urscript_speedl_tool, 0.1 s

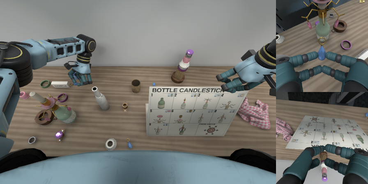R 319 349 213, 0 100 0, -100 0 -9, 0, tips 1 1 132, 19 13 106, -19 13 106, -19 -13 105. L -314 531 342, -33 76 -56, -84 4 54, 14, tips 18 15 108, 19 -16 109, -19 -6 108, -19 7 108. Base. Head 0 60. Camera 680, 0 87 50, 100 0 0

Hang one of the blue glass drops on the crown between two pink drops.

speedl(in_tool([0.001, -0.003, 0.001, 0.00, 0.00, 0.00]), a=5) # right
rq_move(255) # right
set_thumb([0.000, 0.000, 0.000]) # right
set_index([0.000, 0.000, 0.000]) # right
set_middle([0.000, 0.000, 0.000]) # right
set_ring([0.000, 0.000, 0.000]) # right
speedl(in_tool([0.052, 0.031, 0.077, -0.03, 0.06, -0.09]), a=5) # left
rq_move(255) # left
set_thumb([0.000, 0.000, 0.000]) # left
set_index([0.000, 0.000, 0.000]) # left
set_middle([0.000, 0.000, 0.000]) # left
set_ring([0.000, 0.000, 0.000]) # left
set_base([0.000, 0.000, 0.00])
set_head([0.00, 0.00])
